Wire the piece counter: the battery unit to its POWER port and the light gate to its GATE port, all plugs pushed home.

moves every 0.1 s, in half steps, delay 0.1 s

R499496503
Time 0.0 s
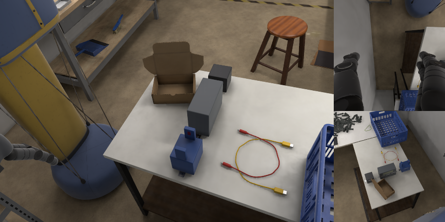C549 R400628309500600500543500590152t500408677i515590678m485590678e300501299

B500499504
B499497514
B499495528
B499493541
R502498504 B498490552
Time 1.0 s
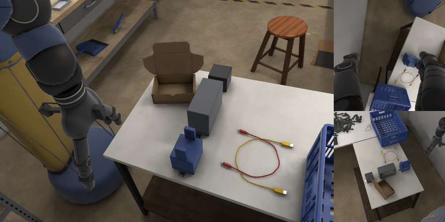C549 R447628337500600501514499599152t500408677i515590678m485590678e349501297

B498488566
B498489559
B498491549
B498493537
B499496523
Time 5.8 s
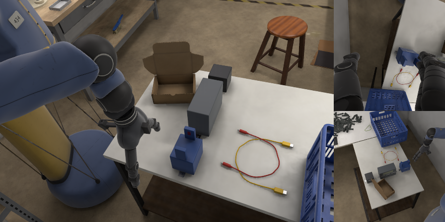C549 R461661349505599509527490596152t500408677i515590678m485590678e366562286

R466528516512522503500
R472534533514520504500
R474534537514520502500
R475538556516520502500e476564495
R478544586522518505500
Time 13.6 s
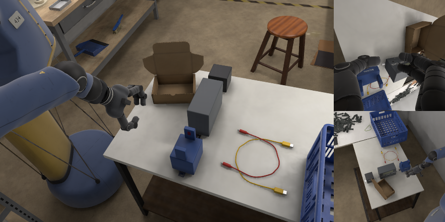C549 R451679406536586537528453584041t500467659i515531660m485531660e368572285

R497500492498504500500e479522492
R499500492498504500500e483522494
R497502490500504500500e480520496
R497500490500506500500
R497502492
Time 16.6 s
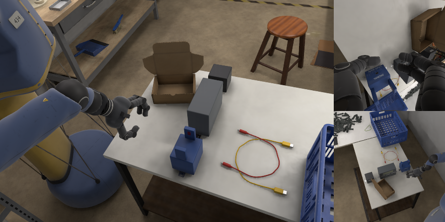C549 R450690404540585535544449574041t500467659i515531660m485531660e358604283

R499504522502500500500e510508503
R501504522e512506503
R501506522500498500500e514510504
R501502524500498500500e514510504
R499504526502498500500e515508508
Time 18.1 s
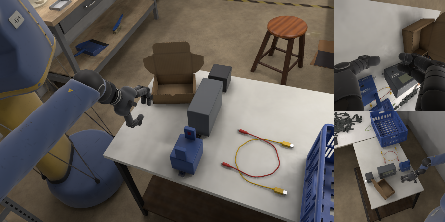C549 R452694422537585538539449577041t500467659i515531660m485531660e377616290

R501498522496494500500e525496507
R503496523496496498500e523496507
R503496523498496498500e521492508
R502498520496496500500e525492507
R502496518496494500500e525492511
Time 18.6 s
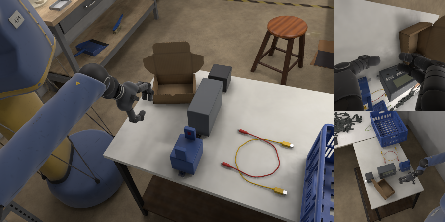C549 R454695428537585537534450580041t500467659i515531660m485531660e386616294

R502496520496494498500e523492511
R502496518496496498500e523486509
R502496514494496499500e525486507
R504496515494494499500e525488509
R504496515494494497500e523486509
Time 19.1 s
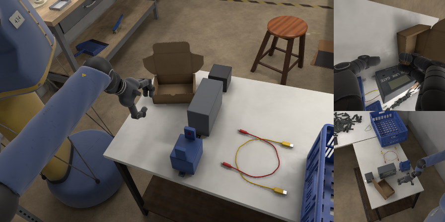C549 R455694432536586536530453583041t500467659i515531660m485531660e394614297

R503494512494496497500e521484508
R503494510494496497500e519484508
R503494510494496497500e521482510
R505494511494496497500e521482508
R505494509494496497500e519480508
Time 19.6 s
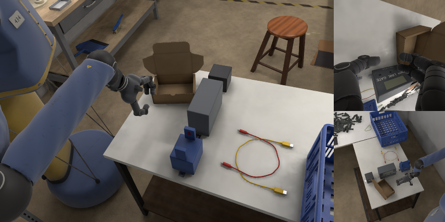C549 R456694435537587533525457587041t500467659i515531660m485531660e402610301

R504494504494496497500e515480510
R504492504492496497500e519480510
R506492505492496497500e517482506
R506494505494496497500e513478508
R504494502494496499500
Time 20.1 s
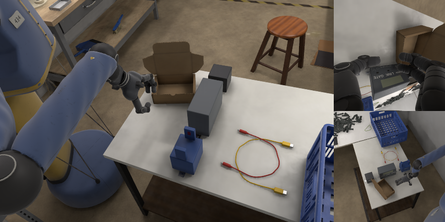C549 R458693436538588529520461590041t500467659i515531660m485531660e409605304

R506492501494498497500e511478505
R506492501492498497500e517478508
R504492498492498497500e513478506
R504492498492498497500e512478503
R506492499494496497500e506478505
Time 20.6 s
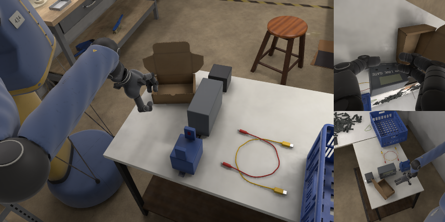C549 R461692435540588525517466593041t500467659i515531660m485531660e415598308

R506492499494496497500e506478505
R504492496494498497500e506478505
R504490496494500497500e506482505
R504492496494498497500e507484505
R504494496494498497500e504480504
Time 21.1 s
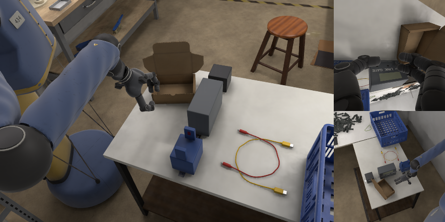C549 R462690434541588522514470594041t500467659i515531660m485531660e418593310

R504492496494498497500e502484502
R504488496494498497500e502482500
R502496496494500499500e506490503
R504492496494500499500e502488502
R504492496496500498500e498484500
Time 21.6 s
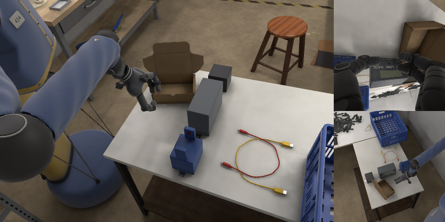C549 R464689433543589518512475596041t500467659i515531660m485531660e421588312

R502494496496500498500e500488498
R500496496496498498500e496494496
R504488498496498498500e498488498
R500494498496500500500e502492500
R502494498496500500500e500492500
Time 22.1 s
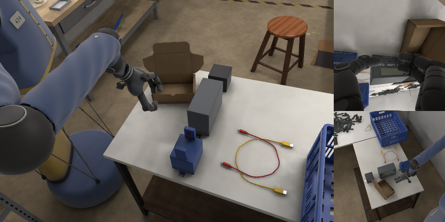C549 R466688431544588516510478597041t500467659i515531660m485531660e422584313

R502494498e494494495
R500494498498500498500e497496494
Re495500493
R498496500498500500500
R500496500
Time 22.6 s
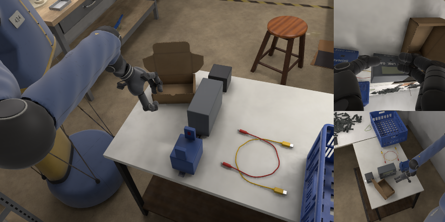C549 R466687430545588514510480597041t500467659i515531660m485531660e423582314

hold
hold
R501498506
R513502530498500500500
R528508556496500500500
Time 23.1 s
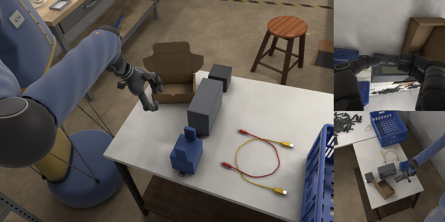C549 R467687430545588513510480597041t500467659i515531660m485531660e424581315

R538516571492498503500
R542524575487498505500
R538530573483498504500
R534538568481498504500
R526544555481498504500e570500613
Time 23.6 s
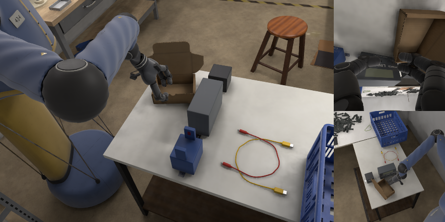C549 R477693447542591506509489599041t500467659i515531660m485531660e447581340

R518550540485498504500e555476601
R510534521492498503500e531472564
hold
hold
hold
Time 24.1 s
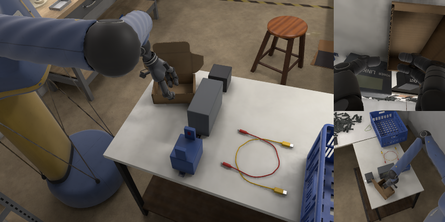C549 R482704456539592497508500600041t500467659i515531660m485531660e459577362

R498514502t500502500i500499500m500499500
R500530504t500506500i500496500m500496500
R500540502
R498540502i500496500m500496500
R496534502t500502500i500496500m500496500e504526500
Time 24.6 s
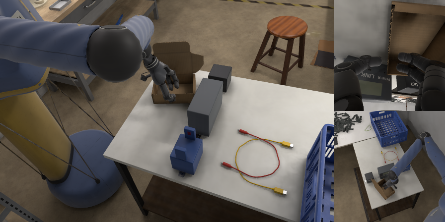C549 R482709456539592497508500600034t500472659i515528660m485528660e459582363

R496528502t500502500i500496500m500496500
R498520502t500499499i500499500m500499500
R498512500t500505497i500495498m500495498
R498504500t500500499i500499500m500499500
R498500502t500505499i500495499m500495499
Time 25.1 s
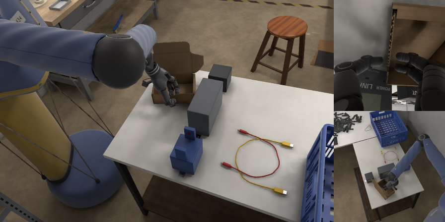C549 R482717456539592497508500600027t500474658i515524659m485524659e460587363

Rt500500501i500500501m500500501
Rt500499501i500501501m500501501
Rt500502501i500498501m500498501
Rt500504501i500496501m500496501
hold
Rt500504500i500495500m500495500
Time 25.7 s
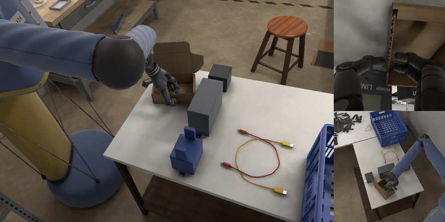C549 R482717456539592497508500600019t500478658i515520660m485520660e460587363

Rt500503500i500495500m500495500
Rt500503500i500495500m500495500
Rt500503500i500495500m500495500
Rt500504500i500495500m500495500
Rt500504500i500495500m500495500
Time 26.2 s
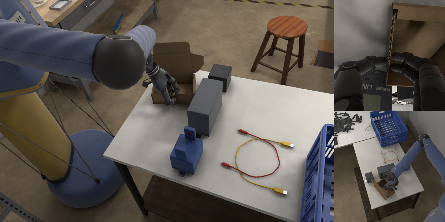C549 R482717456539592497508500600007t500483658i515513660m485513660e460587363

Rt500504500i500495500m500495500
Rt500501500
Rt500502498i500498498m500498498
Rt500505496i500496497m500496497
Rt500508495i500494496m500495496
R494496499498502500500i500495497
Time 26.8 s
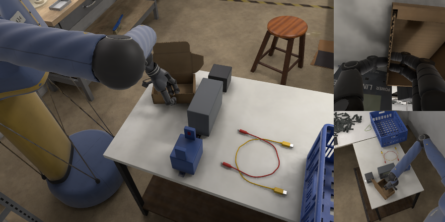C549 R482717456539592497508500600000t500486658i515508660m485508660e460587363

R479496494498504500500i500494497m500494497
R461496485500508500500
R443496467500512498500e494500483
R435496450500516500500
R434498440500516500500
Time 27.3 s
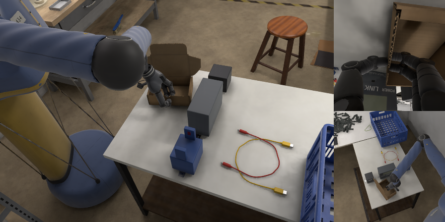C549 R474717452539592495513500599000t500487658i515508659m485508659e459587362

R435500432498516500500
R440498429498516500500e477500455
R444496427498514500500e472498446
R446496425498514500500e465502438
R448498426500512502500e457502433
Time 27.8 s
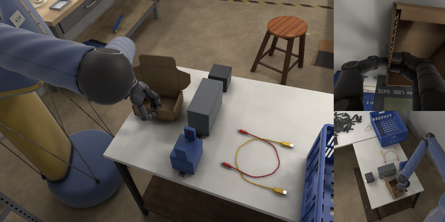C549 R458717433538592490527499596000t500487658i515508659m485508659e453587351

R450500426500510502500
R454498428498510500500
R466492442498508500500
R475498459
R488498481498502500500
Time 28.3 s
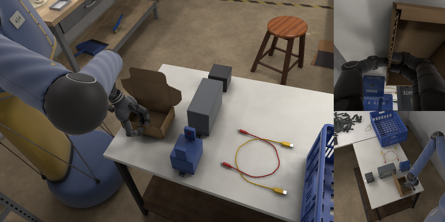C549 R446717413537592486536499593000t500487658i515508659m485508659e441588333

R496498498498502500500
hold
R498496502
R496496502500500500500t500505498i500495498m500496498
Rt500502499i500498499m500498499
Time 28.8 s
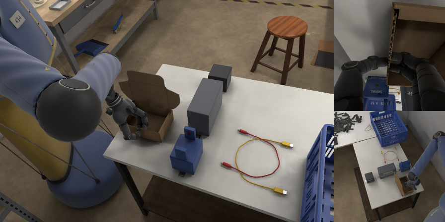C549 R445717410536592485538500593000t500487658i515508659m485508659e440588331

R498498502t500499500i500501500m500501500
Rt500498500i500502500m500502500
Rt500497500i500503500m500503500
Rt500496500i500504500m500504500
Rt500488501i500513500m500514500
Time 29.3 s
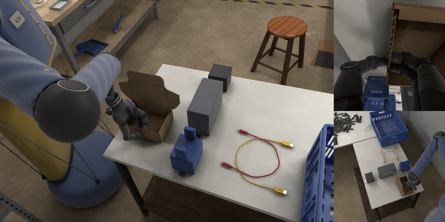C549 R445717410536592485538500593003t500485658i515510660m485510660e439588330

Rt500486500i500517500m500517500
hold
Rt500495500m500508500
R498496502
R498492502
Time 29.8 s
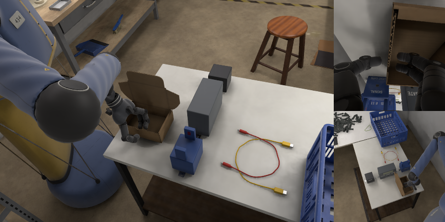C549 R445717410536592485538500593034t500470658i515527660m485527660e439588330

R498486502
R498474502
R498462504e493474491
R498450504e493462493
R504442500e487446488
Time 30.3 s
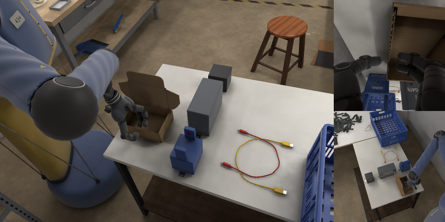C549 R445712410536592485537500593036t500470659i515528660m485528660e439584330

R530432483500500500500e455442455
R562426467502500500500e420446422
R577424460504498500500
R585418463504490500500
R584422469498470502500
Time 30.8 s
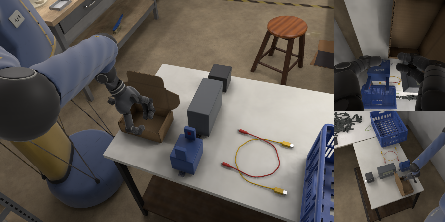C549 R456694404537592487537498593036t500470659i515528660m485528660e426570318

R581430475488450503500
R578442485479436504500e461488473
R580454491475430503500e479484488
R575466497474430501500e496490500
R574474503472428501500e507490507
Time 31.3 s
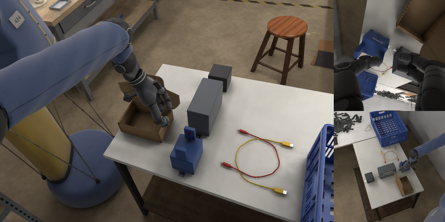C549 R479678398537593494490511599036t500470659i515528660m485528660e413565308

R572486506472428501500e517494514
R573492510470426501500e524496519
R573496512470426501500e528494523
R573504512470426499500e527494525
R573508510470428499500e531498528
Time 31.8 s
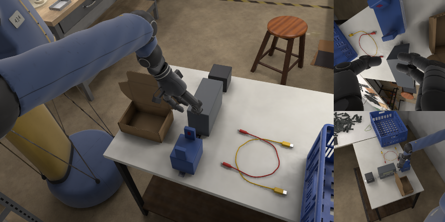C549 R500674400539592495431533564036t500470659i515528660m485528660e419561313

R575510511470430501500
R577516511471430505500
R577520511473430509500
R579524509474430513500e552496554
R579528509476430517500e559492567
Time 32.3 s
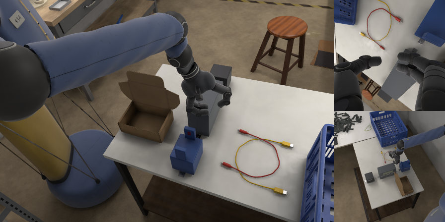C549 R522679403538592497407538497036t500470659i515528660m485528660e430560324

R579532509479432522500e565498578
R578536507483432526500e570506589
R570544504487432527500e573514599
R566554504491432529500e574532607
R556566504495440528500e571570601
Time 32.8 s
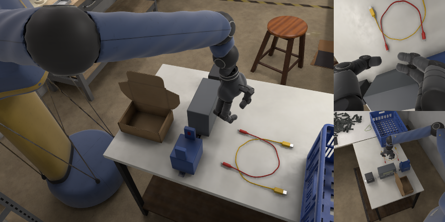C549 R543690405517598499425513435036t500470659i515528660m485528660e448558347

R546576505497450522500e560596587
R528580501498470514500e541600561
R514566500500488504500e524576539
R504536500e510540515
Re505522509
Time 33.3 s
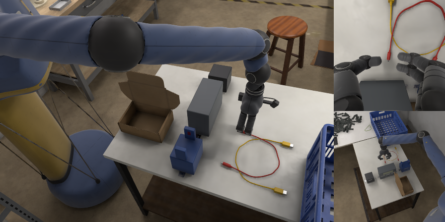C549 R554710405499600500453500412036t500470659i515528660m485528660e460578366

hold
hold
R496514502t500504500i500496500m500496500
R492530501498502500500t500504499i500498500m500499500
R490538501t500503500i500497500m500497500
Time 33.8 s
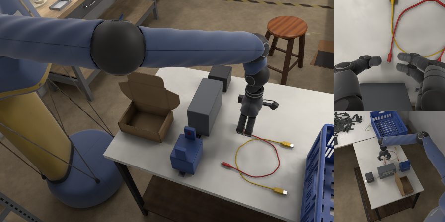C549 R554712406500600500453500412035t500471659i515528660m485528660e461580366

R490534503500502500500t500502499i500499499
R492530501t500504498i500496499m500496499
R494524501500502498500t500499500i500499500m500499500
R496520502t500502499i500497499m500497499
R498514502t500499502i500501501m500501501
